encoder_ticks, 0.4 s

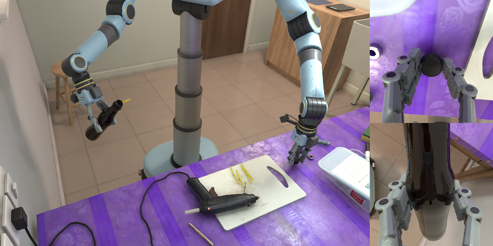R joints 35 -9 43 26 -69 -95, 567 -23 899, 12 54 -83, 99 -1 13, 48. L joints -7 42 59 49 -61 37, 257 595 788, 0 0 -100, 86 -51 0, 29. Torso joints 645. Camera 1115 600 1527, -69 -38 -61, -50 87 2
2446,1944,2532,2346,1259,970,48,1969,2521,2721,2602,1355,2466,29,645

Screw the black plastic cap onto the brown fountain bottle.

2446,1944,2531,2346,1259,971,43,1918,2582,2927,2673,1257,2737,21,645
